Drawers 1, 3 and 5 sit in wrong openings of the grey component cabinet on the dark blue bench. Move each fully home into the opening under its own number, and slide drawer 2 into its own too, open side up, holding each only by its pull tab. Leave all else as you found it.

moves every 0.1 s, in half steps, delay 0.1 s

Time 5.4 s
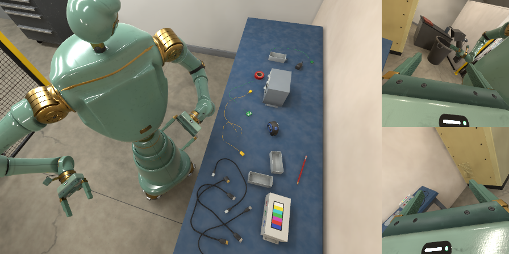C559 R375709282556506418422537449110e309644309 L469691347429508430432463564110e498691457

hold
hold
hold
hold
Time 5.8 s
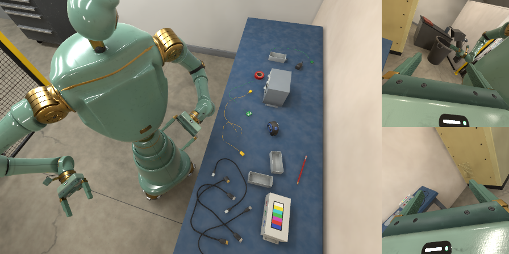C559 R375709282556506418422537449110e309644309 L469691347429508430432463564110e498691457

hold
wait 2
L518498516504492499497
L538496533509484499491
L559496554513476498500
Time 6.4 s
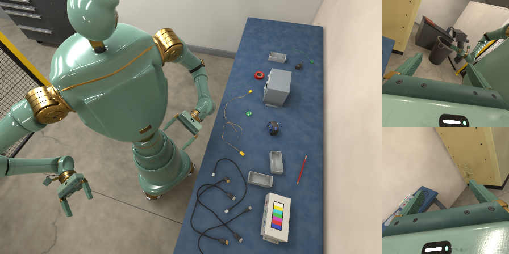C559 R375709282556506418422537449110e309644309 L471691349432509427430462560101e498690459

L574494567516470496495
L582494573518468497500e467434588
L584494574518466497494e455436578
L585494572518466497500e448440568
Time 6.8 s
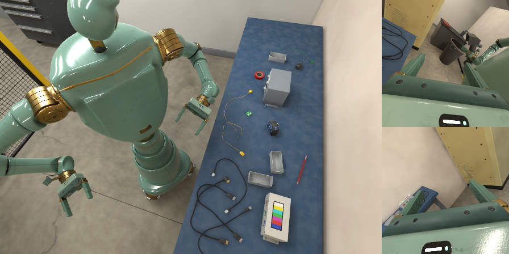C559 R375709282556506418422537449110e309644309 L487690363449520416418458540090e495678476

L584494574520466498495e445444556
L586494574520466498500e440454546
L585494576518466497494e429476528
L585494576518466497500e422502509
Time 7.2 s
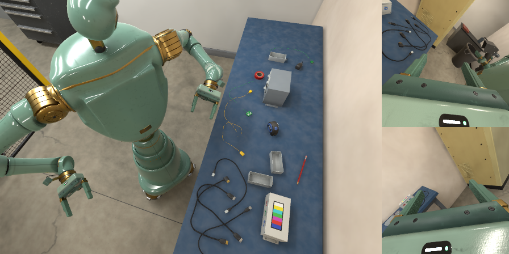C559 R375709282556506418422537449110e309644309 L505688379471533410411457513079e484666488

L585496576518464497495e429520493
L587496577518464495500e441526486
L589496579520464496494e462520486
L589494579520466498500e480516490
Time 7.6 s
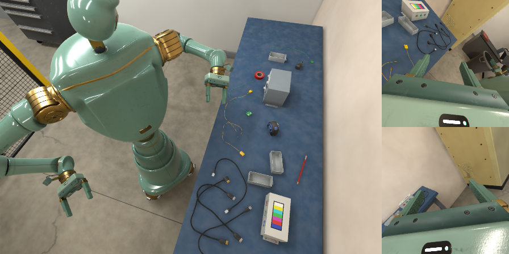C559 R375709282556506418422537449110e309644309 L522687395494546411410460485068e469668488

L586496581518466497494e492510493
L586494581518464497500e502498501
L587494583520464498495e510490507
L587494585520464496500e515500500
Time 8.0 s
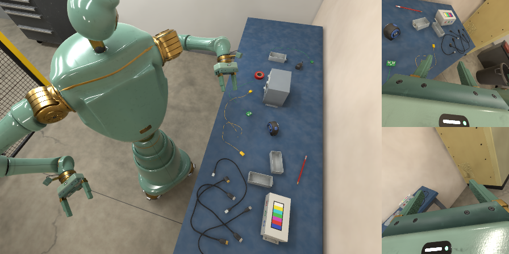C559 R375709282556506418422537449110e309644309 L540686412516557420416465458057e467669487

L586494583520466496494e519502500
L587494585520464496500
L585494585518464497495
L585494585518464497500
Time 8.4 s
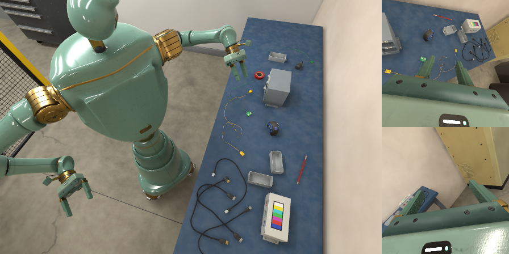C559 R375709282556506418422537449110e309644309 L558684429536567435428475435046e472668488

L584492587520464496494e540496500
L586492589520464496500e543500496
L586492589520464496495e544490501
L584492588520464496500e544478505
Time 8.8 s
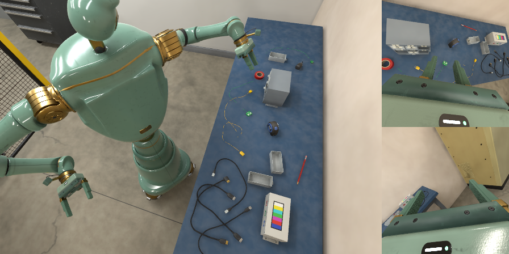C559 R375709282556506418422537449110e309644309 L575683447551573455446486417035e479666489

L579492585520466496497e545476503
L566492571516470496500
L549494553511478497500
L525498529507488498500
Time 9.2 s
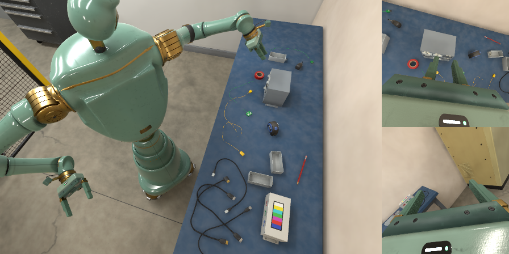C559 R375709282556506418422537449110e309644309 L590681462560576476465498406032e488661490

hold
hold
L500500500
hold
hold
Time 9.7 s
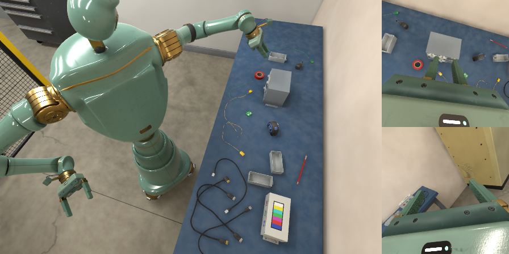C559 R375709282556506418422537449110e309644309 L592681465562576479468500405032e490660490

hold
R500502500 L500502500
R500510500e500510500 L500510500e499502504
R500522500e500522500 L500522500e499508504
R500532500e501532498 L500532500e499518504
R500540500e501540498 L500540500e498528501
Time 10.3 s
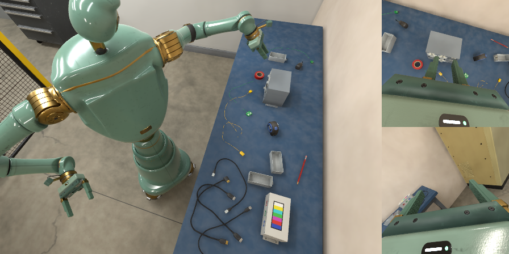C559 R375711282556506418422537449110e309647309 L592683465562576479468500405032e490661490

R500550500e502548499 L500550500e498536499
R500556500e502554501 L500556500e497538497
R500552500e502548499 L500550500e499536498
R500546500502500501500e503542497 L500544500502500501500e499534498
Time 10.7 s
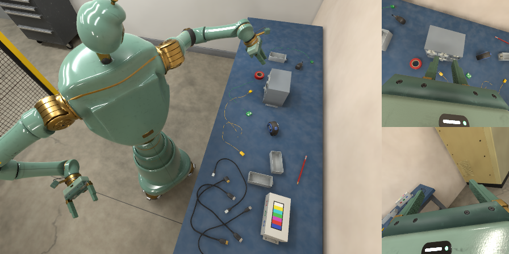C559 R375721282556506418422537449110e310657309 L592693465562576479468500405032e489668490

R500538500e502536494 L500538500e501532498
R500544500e504542495 L500544500e499536496
R500542500e504542495 L500542500e497536495
R500540500e504540495 L500540500e497534495
